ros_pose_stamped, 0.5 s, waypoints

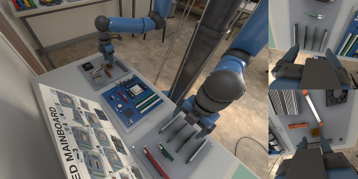R 404 -312 60, 0 1 -100, 0 -100 -1, 46. L 399 261 126, 0 0 -100, 0 -100 0, 94. Base. Camera 675 271 556, -40 -47 -78, -78 62 3
right_pose: {position: {x: 0.4039, y: -0.3122, z: 0.0604}, orientation: {x: -1.000, y: -0.002, z: 0.001, w: 0.003}}
right_gripper: {position: 0.0457}
left_pose: {position: {x: 0.3991, y: 0.2614, z: 0.1262}, orientation: {x: -1.000, y: 0.000, z: 0.000, w: 0.000}}
left_gripper: {position: 0.0940}
base: {forward: 0.0000, left: 0.0000, turn_left: 0.000}

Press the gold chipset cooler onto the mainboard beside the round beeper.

right_pose: {position: {x: 0.4048, y: -0.3214, z: 0.0394}, orientation: {x: -1.000, y: -0.002, z: 0.000, w: 0.000}}
left_pose: {position: {x: 0.3991, y: 0.2617, z: 0.1261}, orientation: {x: -1.000, y: 0.000, z: 0.000, w: 0.000}}
base: {forward: -0.0001, left: 0.0000, turn_left: 0.000}
